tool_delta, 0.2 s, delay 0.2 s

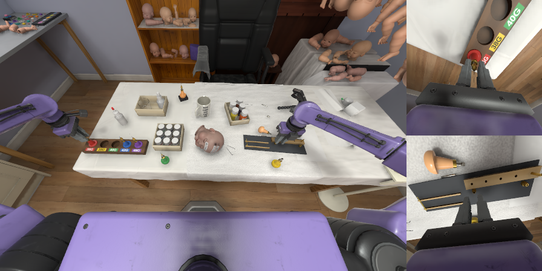R 386 592 339, 1 100 0, 100 -1 -9, 18. L -578 562 340, 0 100 0, 26 0 -96, 18. Base. Head 0 58. Camera 651, 0 85 53, 100 0 0

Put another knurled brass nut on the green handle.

R498502513 L500501500500500453500 B500500500 E500499
